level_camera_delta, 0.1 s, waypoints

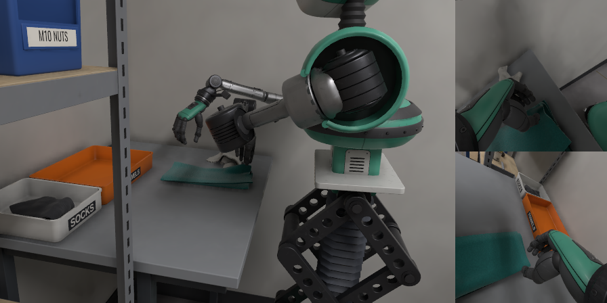R -115 349 1265, 0 100 0, -79 0 -61, 32, tips 15 23 124, 21 71 125, 4 70 125, -12 71 121, -27 73 109. L 94 406 1237, -2 99 -11, -18 -11 -98, 27, tips 15 -26 124, 21 -68 125, 4 -68 125, -12 -68 122, -28 -70 109. Base. Camera 470, 2 29 96, 100 -5 0

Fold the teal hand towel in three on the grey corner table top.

R500500500500500500499t500500500i500500500m500500500r500500500 L500500485509500498501t500500500i500500500m500500500r500500500l500500500 B500500500
